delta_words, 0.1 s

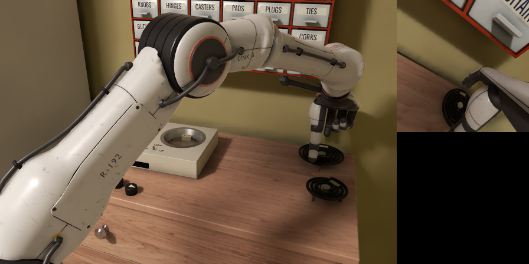R 337 437 852, 0 100 4, 46 -4 89, 136, tips 21 -15 175, 34 147 177, 9 148 178, -14 57 94, -30 55 85. Base. Camera 505, 0 43 90, 100 0 0

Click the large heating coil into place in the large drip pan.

R right 14 away 1 tipnear 1 cw 4t500500500i500500500m500500500r500500500l500500500
